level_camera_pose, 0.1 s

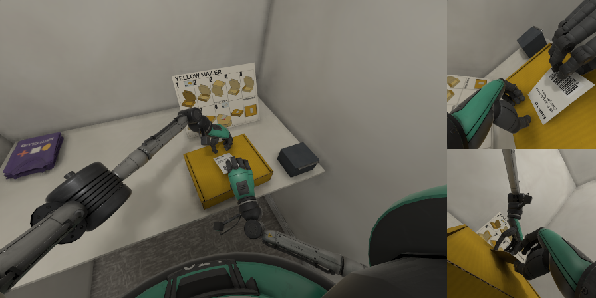R 32 509 340, -11 49 86, -23 -86 46, 20, tips 15 30 124, 21 65 125, 4 66 125, -13 63 122, -27 65 109. L -7 540 454, 0 100 -1, -93 0 -38, 34, tips 15 -23 124, 20 -71 125, 4 -71 125, -12 -72 122, -27 -73 109. Base. Head -11 49. Camera 626, 0 77 64, 100 0 0
R508627335489549586477414546020t500500500i500500500m500500500r500500500l500500500 L498635363500600499407500462034t500500500i500500500m500500500r500500500l500500500 B500500500 E500500

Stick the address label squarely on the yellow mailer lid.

R508628335489549586477414546008t501509498i499495499m500497499r500499500l500499500 L498636363500600499407499462035t499501500i501500500m500499501l500501500
